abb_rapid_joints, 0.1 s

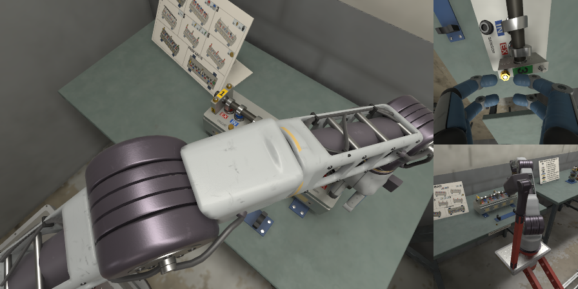R joints 29 49 61 -10 68 -16, 867 -389 1066, -3 -17 -99, 99 -16 0, 23, tips 19 -20 131, 18 20 131, -18 19 130, -18 -19 130. Torso joints 470. Base. Camera 558 -249 1639, 32 28 -91, 65 -76 -1
MoveAbsJ [29.2,48.5,60.8,-9.8,67.7,-16.3], vmax, fine, tool0;
g_MoveTo 23.2;
Set_thumb [18.6,-19.6,130.6];
Set_index [18.4,19.5,130.7];
Set_middle [-18.4,19.2,130.3];
Set_ring [-18.4,-19.3,130.4];
Set_torso [469.9];
Set_base [0.0,0.0,0.0];

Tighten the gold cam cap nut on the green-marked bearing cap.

MoveAbsJ [29.8,46.4,64.9,-7.2,60.7,-46.7], vmax, fine, tool0;
Set_thumb [18.5,-20.2,130.7];
Set_index [18.4,19.4,130.7];
Set_middle [-18.4,19.2,130.2];
Set_ring [-18.4,-19.4,130.5];
